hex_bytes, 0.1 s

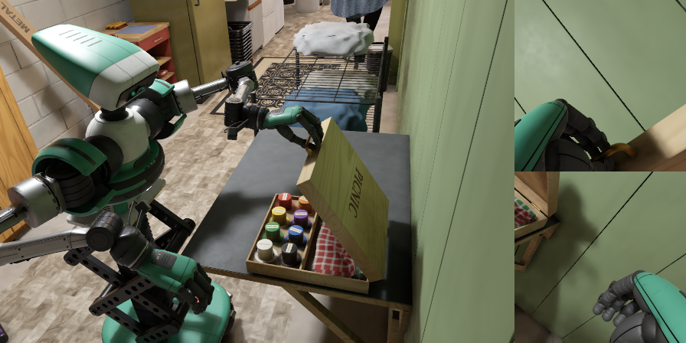R -182 636 527, 14 99 -2, 97 -14 -19, 35, tips 15 22 124, 21 71 125, 4 72 125, -13 72 122, -27 73 109. L 103 487 856, 68 71 -20, -67 71 22, 3, tips 15 -38 124, 21 -56 126, 4 -56 125, -12 -56 122, -28 -58 110. Base. Camera 837, -4 55 84, 100 8 0

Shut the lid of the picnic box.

800800800800800800A3B8008008008008008008008008008008008008008008007FE88B7E17F57FB7F7EE5800800800800800800800800800800800800800800800800800800
